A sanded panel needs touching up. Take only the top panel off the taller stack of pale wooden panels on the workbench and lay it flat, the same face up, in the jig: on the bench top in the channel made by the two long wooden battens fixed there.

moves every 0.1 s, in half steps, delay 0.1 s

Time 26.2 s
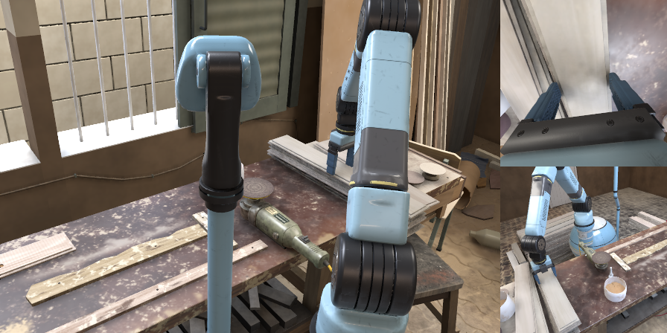C528 R582676579500600500424500435083e574544495

R499502498
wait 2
R499502498500500500460
R499502498500500500460
R499502498500500500460
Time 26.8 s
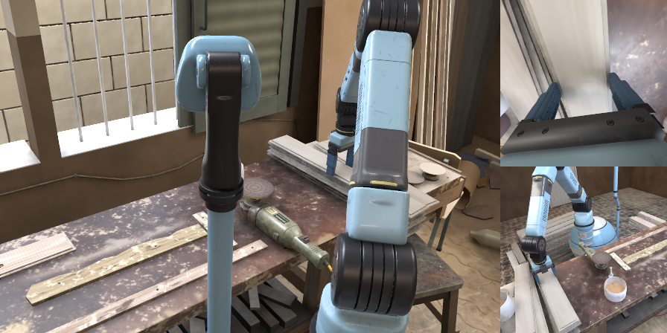C528 R582676579500600500424500435082e574544495

R500502500500500500460
R500502500500500500490
R500502500500500500490
R500498500500500500490
R500494500
R499484498
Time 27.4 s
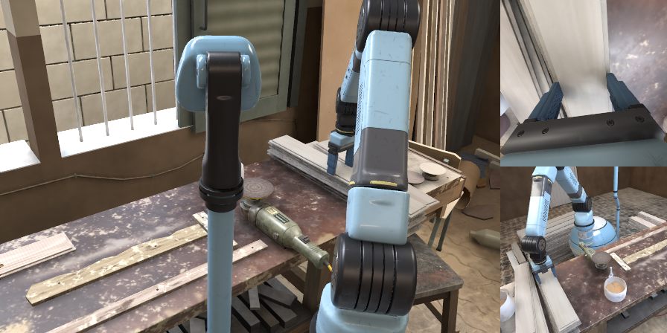C528 R581676579500600500424500435076e574544495

R499470498
R500458500
R502452499
R501456497
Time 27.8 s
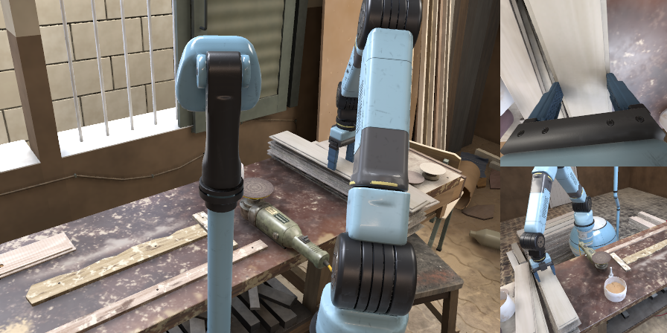C528 R582669579500600500424500435076e574541492

R499466498
R499480498
hold
hold
